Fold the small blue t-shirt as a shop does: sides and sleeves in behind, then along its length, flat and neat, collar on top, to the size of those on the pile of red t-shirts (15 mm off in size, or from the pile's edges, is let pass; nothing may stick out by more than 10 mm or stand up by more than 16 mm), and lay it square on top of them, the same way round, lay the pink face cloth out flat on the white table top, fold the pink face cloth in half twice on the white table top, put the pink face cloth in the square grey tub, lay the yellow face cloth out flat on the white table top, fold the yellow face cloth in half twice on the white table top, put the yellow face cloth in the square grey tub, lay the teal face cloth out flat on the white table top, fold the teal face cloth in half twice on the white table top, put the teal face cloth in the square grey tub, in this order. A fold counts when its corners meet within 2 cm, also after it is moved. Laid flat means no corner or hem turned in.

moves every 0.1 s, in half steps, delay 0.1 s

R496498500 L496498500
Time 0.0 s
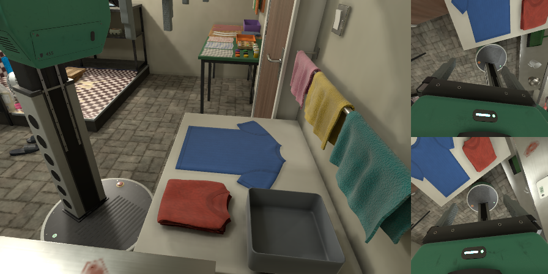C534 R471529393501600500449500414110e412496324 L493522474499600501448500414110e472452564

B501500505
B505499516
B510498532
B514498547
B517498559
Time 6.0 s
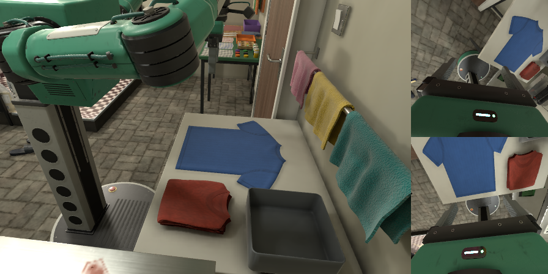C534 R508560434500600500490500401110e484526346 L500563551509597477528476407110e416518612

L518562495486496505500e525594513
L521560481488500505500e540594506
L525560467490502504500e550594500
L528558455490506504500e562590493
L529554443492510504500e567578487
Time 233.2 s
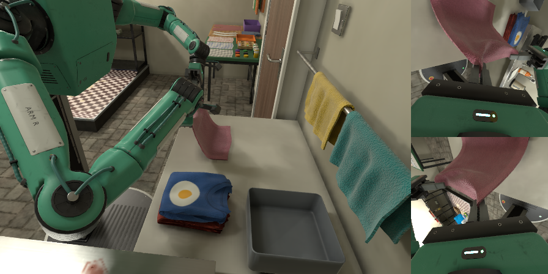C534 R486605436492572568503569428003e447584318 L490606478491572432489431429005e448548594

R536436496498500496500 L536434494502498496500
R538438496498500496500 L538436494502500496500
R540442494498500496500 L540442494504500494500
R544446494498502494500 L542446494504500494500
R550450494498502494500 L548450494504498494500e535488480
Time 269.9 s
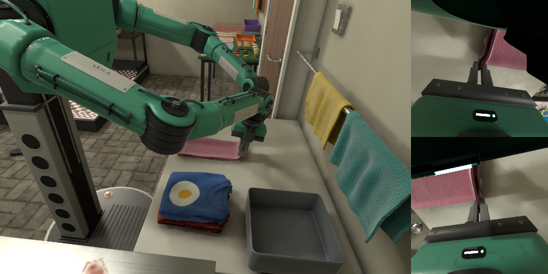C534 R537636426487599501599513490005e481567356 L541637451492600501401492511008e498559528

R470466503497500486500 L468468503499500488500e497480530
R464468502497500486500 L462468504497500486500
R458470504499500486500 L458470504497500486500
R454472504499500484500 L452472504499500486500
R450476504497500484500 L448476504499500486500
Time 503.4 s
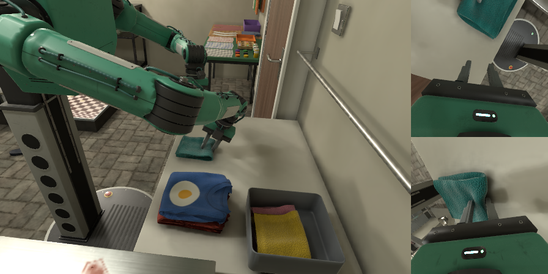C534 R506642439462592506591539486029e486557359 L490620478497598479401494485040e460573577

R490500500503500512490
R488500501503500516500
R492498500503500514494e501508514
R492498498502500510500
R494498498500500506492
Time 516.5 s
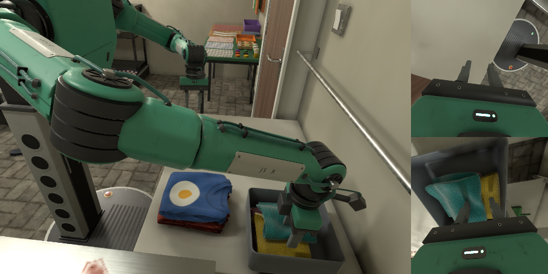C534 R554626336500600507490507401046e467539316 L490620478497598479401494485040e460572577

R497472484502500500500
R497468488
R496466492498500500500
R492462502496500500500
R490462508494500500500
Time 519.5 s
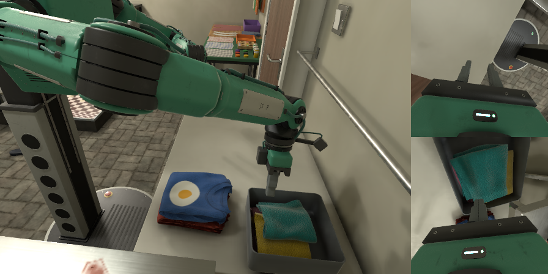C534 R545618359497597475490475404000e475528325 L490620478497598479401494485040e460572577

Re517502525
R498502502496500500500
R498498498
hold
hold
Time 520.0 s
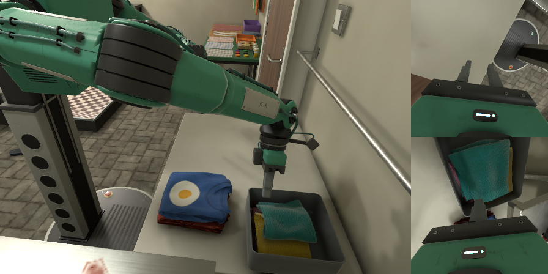C534 R544621360496594466490465407000e478528330 L490620478497598479401494485040e460572577

hold
R496504492
R493510486498500500500
R491514482496500500500
R493518484496500500500
R495522488496500500500
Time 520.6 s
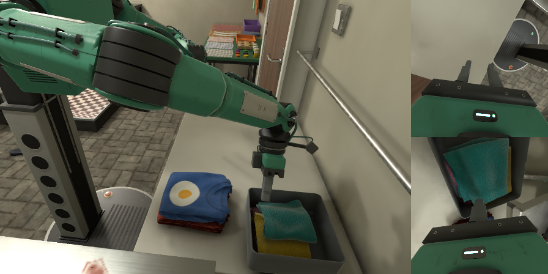C534 R543623358496593464491464407000e478529329 L490620478497598479401494485040e460572577

R496522496
R498520500
R498518504
R500514506502500500500
R502510510504500500500
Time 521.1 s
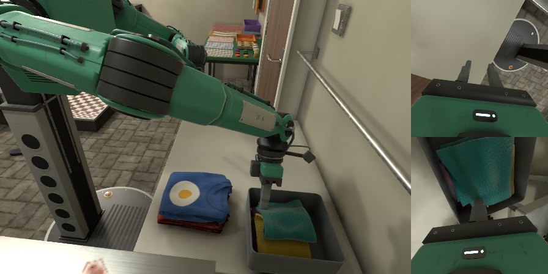C534 R543628357496593463491462408000e478533330 L490620478497598479401494485040e460572577

R505508512508500498500
R507510512508500498500e504510508
R506510510508500498500e504510508
R507508512510500500500e502510506
R507506512510500500500
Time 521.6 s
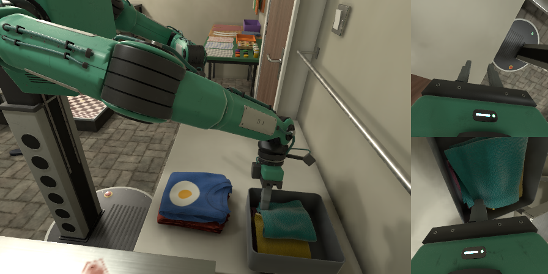C534 R545632360497595468490468406000e479535331 L490620478497598479401494485040e460573577

R506506510510500500500
R504504508510500498500
R502504506508500498500
R502504506508500500500
R502502506506500500500
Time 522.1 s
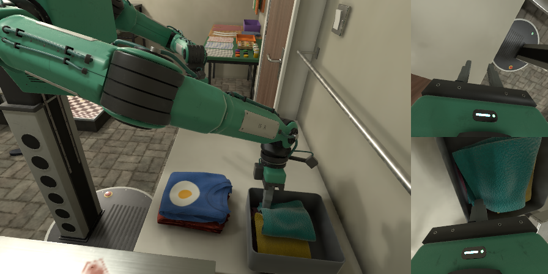C534 R547633362497597476490476403000e478537331 L490620478497598479401494485040e460573577

hold
hold
hold
R498492500
R498486498
R498482498
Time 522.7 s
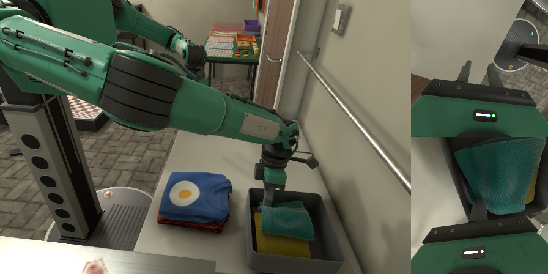C534 R547633363497598479490479403000e478537330 L490620478497598479401494485040e460573577

R496482498502500500515
R492480498
R490480494500500500530
R488486495
R486492497
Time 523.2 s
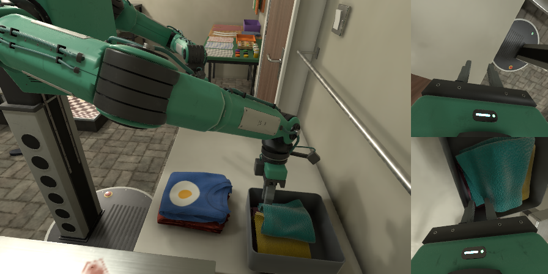C534 R546629363498598479490479403030e477535328 L490620478497598479401494485040e460573577

R486500499
R488506499
R492512498
R496514498
R498514500
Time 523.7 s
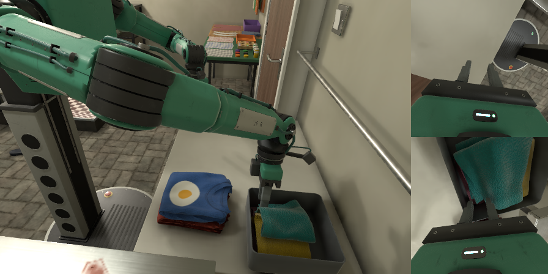C534 R544629362498598479490479403030e476535326 L490620478497598479401494485040e460573577

R498514500
R498508500
hold
hold
R498492502e504496506
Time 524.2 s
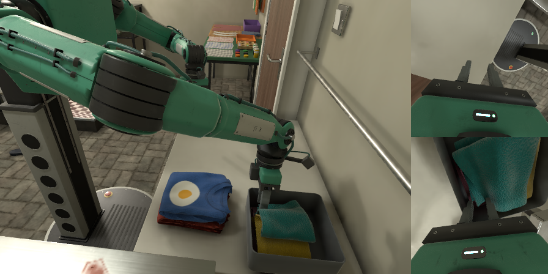C534 R544633362497598479490479403030e476537327 L490620478497598479401494485040e460573577

R498486504e504490506
R500482504
R500482504498500500500
R500480502
R498480500496500500500
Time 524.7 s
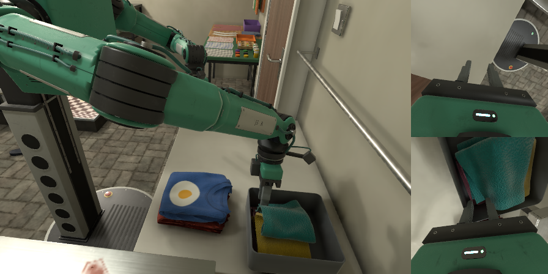C534 R544629363497598478490478403030e477534327 L490620478497598479401494485040e460573577

R498480496496500500500
R498480494496500500500
R496482492496500500500
R496486492496500500500
R496490494
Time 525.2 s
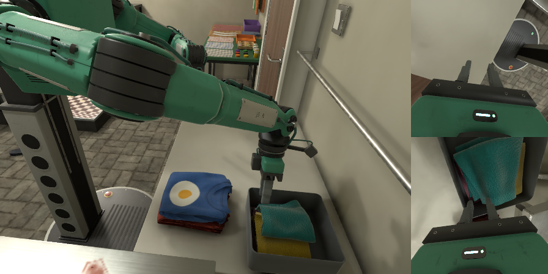C534 R544625362497597475490475404030e476531327 L490620478497598479401494485040e460573577

hold
hold
hold
R498494494506500500500
R497488488512500497500
R495484482520500497500
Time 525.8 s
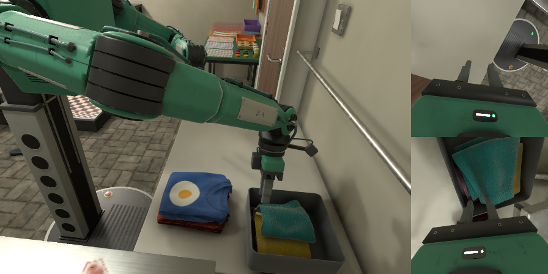C534 R544624361497597476490476404030e476531326 L490620478497598479401494485040e460573577

R495484480524500497500
R493486474528502497500e468504457
R493488474530500497500
R495490474530500497500
R495496474530500497500
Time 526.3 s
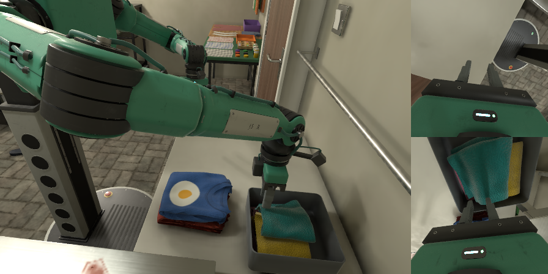C534 R543620356500600498490498401030e467531314 L490620478497598479401494485040e460573577

R495498474528500497500
R493500476526500497503
R495500482522500499500
R495504486516500499500
R498508494508500500500
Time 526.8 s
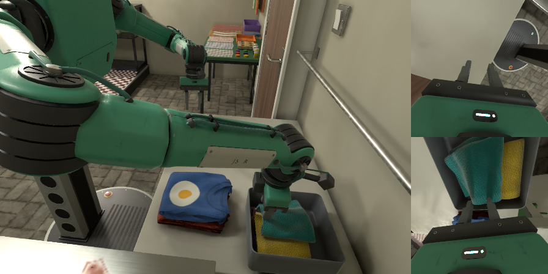C534 R542620349502598522490522403033e458536306 L490620478497598479401494485040e460573577

R498512498
R498516500
R498516500
R496516502
R498514504
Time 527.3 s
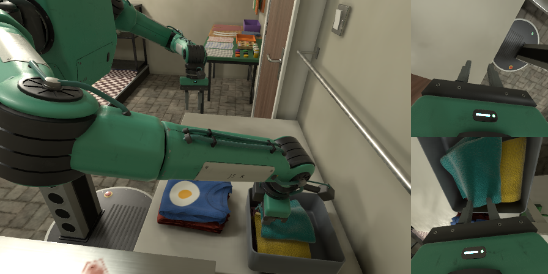C534 R542624348502597525490525404033e457539306 L490620478497598479401494485040e460573577

R498512504498500500500e513500511
R500508506492500500500
R501504514486500501500
R499504522480500501500
R499502524478500501500
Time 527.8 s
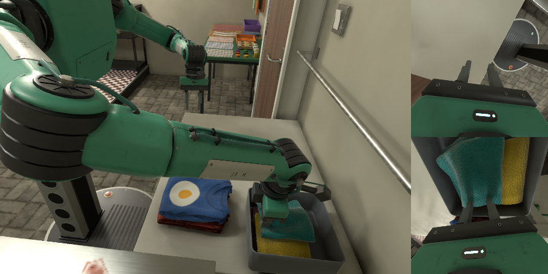C534 R542627350502598520490520403033e460539308 L490620478497598479401494485040e460572577

R501502524478500501500
R501504518478500503500
R499504516478500503500
R499502514480500503500
R499502512480500501500
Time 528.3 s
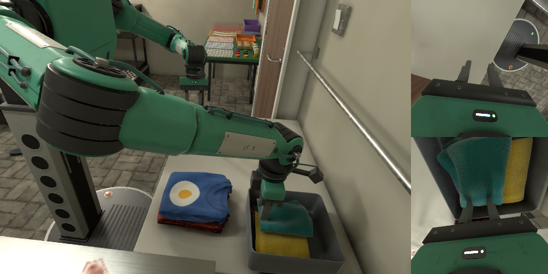C534 R542629355500600500489500401033e467536315 L490620478497598479401494485040e460572577

R498504510480500501500
R498504510482500503500
R498502506482500503500
R498502506484498501500e523496531
R498502504486498501500
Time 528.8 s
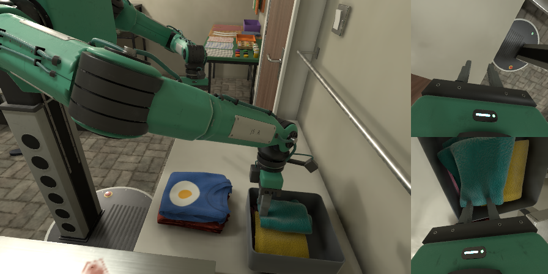C534 R542630358498598483489483402033e473534322 L490620478497598479401494485040e460572577

R500500502488500501500
R498500500492500500500
R498500500
hold
hold
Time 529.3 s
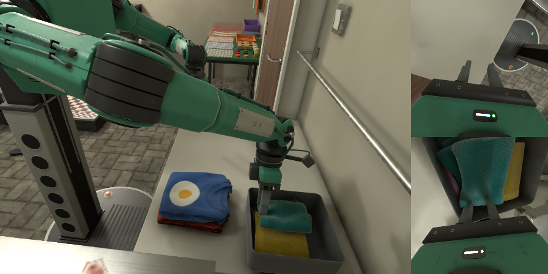C534 R543630358497597474490474404033e476533326 L490620478497598479401494485040e460573577

R498500498
R498500496
R498500492
R496500490
R495500488
R498498490
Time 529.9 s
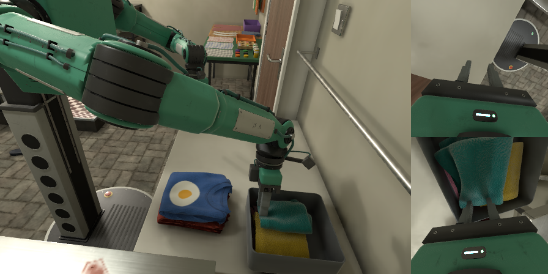C534 R542630357497597474490474404033e475533325 L490620478497598479401494485040e460573577

R498498490
R498498490
R498500492
R498500494
hold
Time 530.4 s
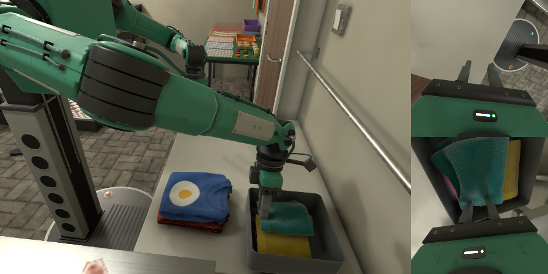C534 R542630355497597474490474404033e474533324 L490620478497598479401494485040e460573577

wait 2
R496498496
R498498494
R498498492
R498498492
R498498492
